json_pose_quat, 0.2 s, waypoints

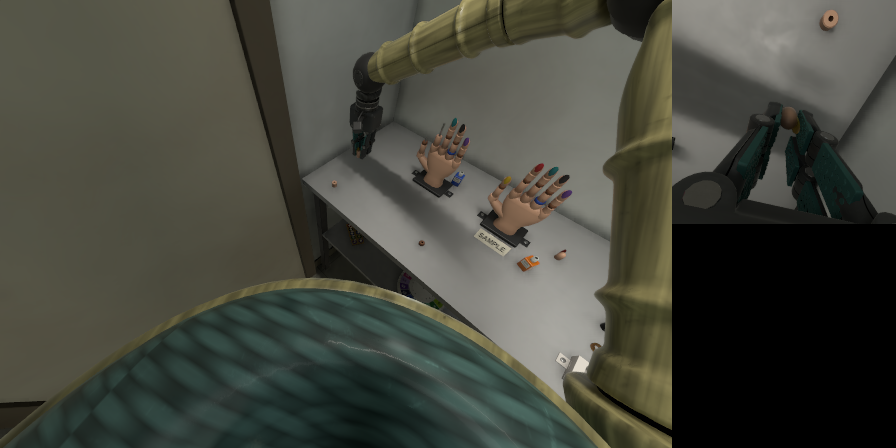R 741 215 847, 1 0 -100, 27 96 0, 16. Camera 115 29 1367, 51 23 -83, 41 -91 0
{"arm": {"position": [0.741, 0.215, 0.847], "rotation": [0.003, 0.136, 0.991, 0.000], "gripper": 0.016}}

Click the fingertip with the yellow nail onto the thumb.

{"arm": {"position": [0.748, 0.196, 0.867], "rotation": [0.004, 0.054, 0.999, -0.002], "gripper": 0.000}}
